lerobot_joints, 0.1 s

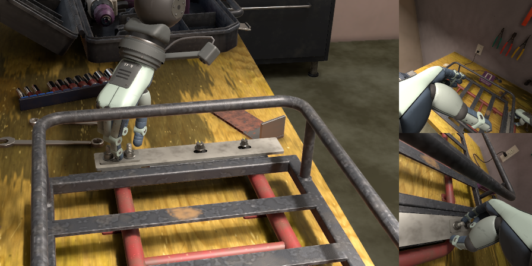R joints 120 -2 -18 66 -33 -15 -6, 672 -196 987, 0 0 -100, 91 41 0, 18, tips 13 18 105, 13 61 105, 5 37 63, -9 33 56. L joints 158 49 66 103 57 -16 30, 517 159 1351, 33 -78 -53, -86 -48 17, 81, tips 13 10 103, 18 -89 104, 3 -89 105, -11 -90 102. Torso joints 756. Camera 1046 505 1470, -50 -71 -50, -83 56 2
{"right_j1.pos": 119.6, "right_j2.pos": -1.7, "right_j3.pos": -18.0, "right_j4.pos": 66.4, "right_j5.pos": -33.1, "right_j6.pos": -14.5, "right_j7.pos": -6.5, "right_grip.pos": 22, "right_thumb_x.pos": 12.5, "right_thumb_y.pos": 18.1, "right_thumb_z.pos": 104.8, "right_index_x.pos": 12.8, "right_index_y.pos": 60.8, "right_index_z.pos": 105.5, "right_middle_x.pos": 4.9, "right_middle_y.pos": 36.7, "right_middle_z.pos": 62.6, "right_ring_x.pos": -8.5, "right_ring_y.pos": 33.5, "right_ring_z.pos": 55.7, "left_j1.pos": 157.7, "left_j2.pos": 48.8, "left_j3.pos": 65.9, "left_j4.pos": 102.6, "left_j5.pos": 56.9, "left_j6.pos": -15.6, "left_j7.pos": 30.5, "left_grip.pos": 100, "left_thumb_x.pos": 12.6, "left_thumb_y.pos": 10.3, "left_thumb_z.pos": 103.3, "left_index_x.pos": 17.8, "left_index_y.pos": -89.0, "left_index_z.pos": 104.3, "left_middle_x.pos": 3.3, "left_middle_y.pos": -89.5, "left_middle_z.pos": 105.3, "left_ring_x.pos": -10.6, "left_ring_y.pos": -90.1, "left_ring_z.pos": 102.1, "t1.pos": 755.9}

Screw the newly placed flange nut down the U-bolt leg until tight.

{"right_j1.pos": 120.0, "right_j2.pos": -2.3, "right_j3.pos": -18.0, "right_j4.pos": 67.1, "right_j5.pos": -32.0, "right_j6.pos": -14.1, "right_j7.pos": -5.4, "right_grip.pos": 23, "right_thumb_x.pos": 12.8, "right_thumb_y.pos": 18.8, "right_thumb_z.pos": 104.7, "right_index_x.pos": 12.6, "right_index_y.pos": 60.8, "right_index_z.pos": 105.5, "right_middle_x.pos": 4.9, "right_middle_y.pos": 36.6, "right_middle_z.pos": 62.1, "right_ring_x.pos": -8.5, "right_ring_y.pos": 33.4, "right_ring_z.pos": 55.2, "left_j1.pos": 157.7, "left_j2.pos": 48.9, "left_j3.pos": 65.9, "left_j4.pos": 102.6, "left_j5.pos": 57.0, "left_j6.pos": -15.6, "left_j7.pos": 30.5, "left_grip.pos": 100, "left_thumb_x.pos": 12.6, "left_thumb_y.pos": 10.3, "left_thumb_z.pos": 103.3, "left_index_x.pos": 17.8, "left_index_y.pos": -89.0, "left_index_z.pos": 104.3, "left_middle_x.pos": 3.3, "left_middle_y.pos": -89.5, "left_middle_z.pos": 105.3, "left_ring_x.pos": -10.6, "left_ring_y.pos": -90.1, "left_ring_z.pos": 102.1, "t1.pos": 755.9}
